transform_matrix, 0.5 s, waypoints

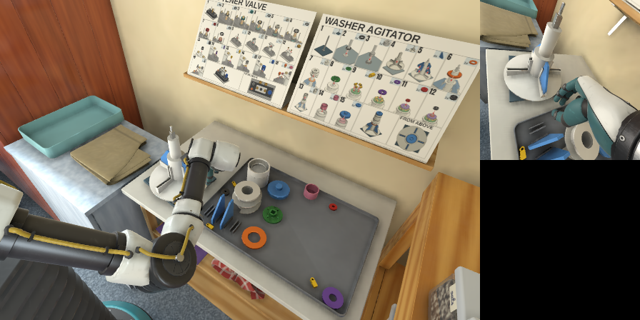R 464 -433 146, -5 15 -99, 96 28 0, 16, tips 15 31 124, 24 62 125, 6 63 125, -10 40 66, -22 39 60. Base. Camera -150 -572 820, 73 4 -68, 8 -100 3
matrix: -0.278 0.960 -0.047 0.464 0.948 0.281 0.147 -0.433 0.154 -0.004 -0.988 0.146; gripper: 0.016; thumb: 0.015 0.031 0.124; index: 0.024 0.062 0.125; middle: 0.006 0.063 0.125; ring: -0.010 0.040 0.066; little: -0.022 0.039 0.060
base: 0.000 0.000 0.000

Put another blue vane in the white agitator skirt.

matrix: -0.703 0.704 0.101 0.434 0.697 0.710 -0.101 -0.465 -0.143 0.000 -0.990 0.136; index: 0.024 0.061 0.125; middle: 0.006 0.062 0.125; little: -0.021 0.039 0.060
